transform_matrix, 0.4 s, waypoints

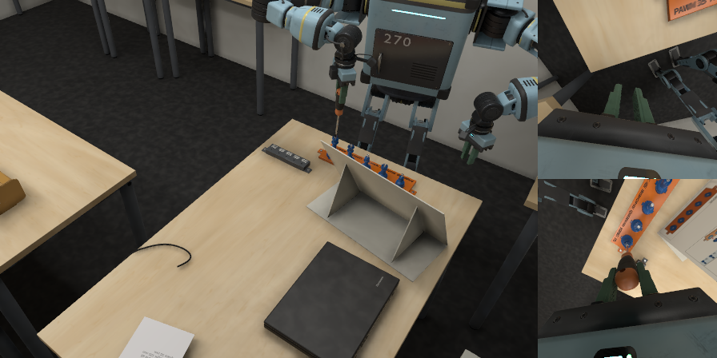R 353 -175 1011, 0 0 -100, 85 52 0, 33. L 328 277 865, 0 0 -100, -71 -71 1, 21. Base. Camera 1688 98 1898, -67 -27 -69, -37 93 0
right matrix: -0.523 0.853 0.000 0.353 0.853 0.523 0.000 -0.175 0.000 0.000 -1.000 1.011; gripper: 0.033
left matrix: 0.707 -0.707 -0.005 0.328 -0.707 -0.707 -0.005 0.277 0.000 0.007 -1.000 0.865; gripper: 0.021
base: 0.000 0.000 0.000

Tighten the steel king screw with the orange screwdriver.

right matrix: -0.967 0.254 0.005 0.353 0.254 0.967 0.004 -0.175 -0.004 0.005 -1.000 1.015; gripper: 0.000
left matrix: 0.712 -0.703 -0.004 0.328 -0.703 -0.712 -0.003 0.277 -0.001 0.005 -1.000 0.865
